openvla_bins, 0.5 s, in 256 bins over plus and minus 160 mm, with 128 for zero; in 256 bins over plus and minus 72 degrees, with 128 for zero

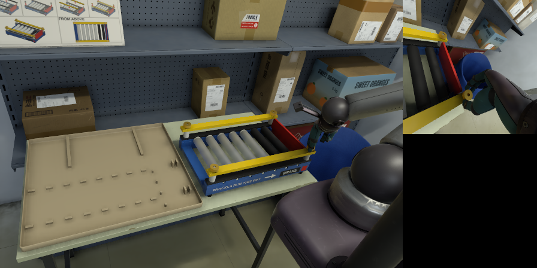R 386 40 1005, -13 80 59, 45 -49 75, 23, tips 14 28 125, 24 65 126, 7 66 126, -10 40 66, -21 39 60. Base. Camera 710, 13 -80 -59

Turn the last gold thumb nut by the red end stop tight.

127 127 129 115 208 187 11 129 138 125 128 124 127 127 123 126 128 128 124 129 129 124 128 128 128
